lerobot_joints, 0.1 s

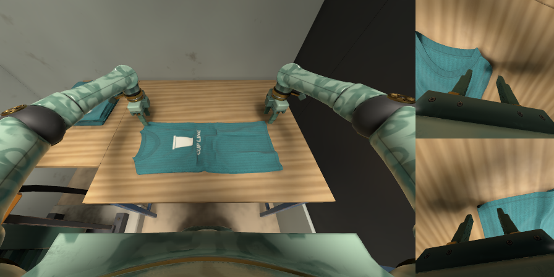R joints 84 29 -91 49 114 -91 -47, 621 -296 74, 0 1 -100, -100 -7 0, 55. L joints 79 30 -79 52 106 -98 -34, 612 299 72, -1 0 -100, 100 9 -1, 55. Torso joints 320. Base. Head 0 55. Camera 146 0 565, 57 0 -82, 0 -100 0
{"right_j1.pos": 84.3, "right_j2.pos": 29.0, "right_j3.pos": -91.3, "right_j4.pos": 48.6, "right_j5.pos": 113.6, "right_j6.pos": -90.6, "right_j7.pos": -46.9, "right_grip.pos": 50, "left_j1.pos": 78.7, "left_j2.pos": 30.5, "left_j3.pos": -78.9, "left_j4.pos": 52.2, "left_j5.pos": 106.4, "left_j6.pos": -97.7, "left_j7.pos": -34.0, "left_grip.pos": 50, "t1.pos": 320.4, "forward.pos": 0.0, "left.pos": 0.0, "turn_left.pos": 0.0, "pan.pos": 0.0, "tilt.pos": 54.9}

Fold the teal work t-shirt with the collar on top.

{"right_j1.pos": 83.2, "right_j2.pos": 27.7, "right_j3.pos": -91.1, "right_j4.pos": 44.4, "right_j5.pos": 112.6, "right_j6.pos": -88.8, "right_j7.pos": -46.8, "right_grip.pos": 50, "left_j1.pos": 78.1, "left_j2.pos": 27.3, "left_j3.pos": -78.1, "left_j4.pos": 45.0, "left_j5.pos": 104.3, "left_j6.pos": -95.6, "left_j7.pos": -42.9, "left_grip.pos": 50, "t1.pos": 320.4, "forward.pos": 0.0, "left.pos": 0.0, "turn_left.pos": 0.0, "pan.pos": 0.1, "tilt.pos": 54.9}
